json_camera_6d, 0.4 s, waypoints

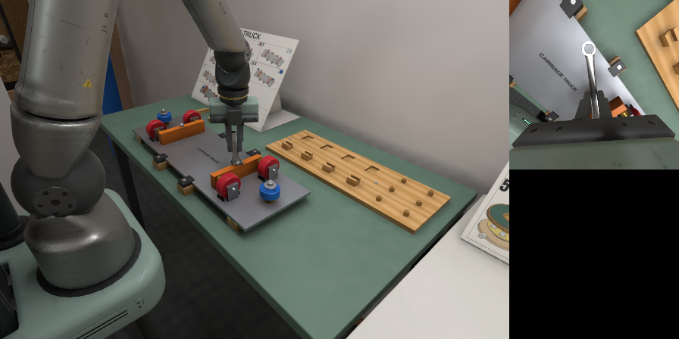R -50 -58 774, -1 84 55, 99 -5 9, 13. Base. Camera 423, 1 -84 -55
{"arm": {"position": [-0.050, -0.058, 0.774], "rotation": [-0.102, -0.546, 0.832, 0.995, -0.046, 0.092], "gripper": 0.013}, "base": [0.000, 0.000, 0.000]}

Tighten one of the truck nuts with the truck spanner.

{"arm": {"position": [-0.038, -0.059, 0.774], "rotation": [0.063, -0.545, 0.836, 0.998, 0.044, -0.046], "gripper": 0.007}, "base": [0.000, 0.000, 0.000]}
